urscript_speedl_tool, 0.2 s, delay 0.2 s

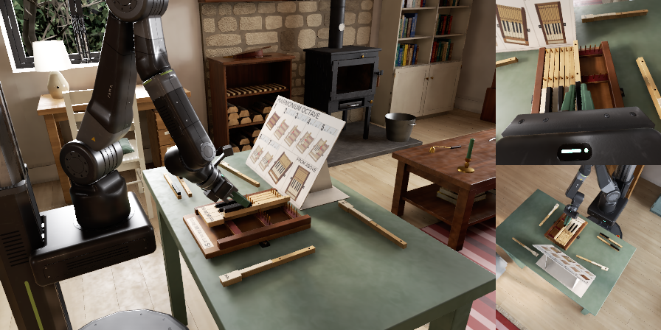R -27 499 918, 64 71 30, 42 0 -91, 10. Base. Camera 581, -1 39 92, 100 3 0

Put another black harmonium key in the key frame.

speedl(in_tool([-0.027, 0.002, 0.027, 0.00, 0.00, 0.00]), a=5)
rq_move(255)
set_base([0.000, 0.000, 0.00])
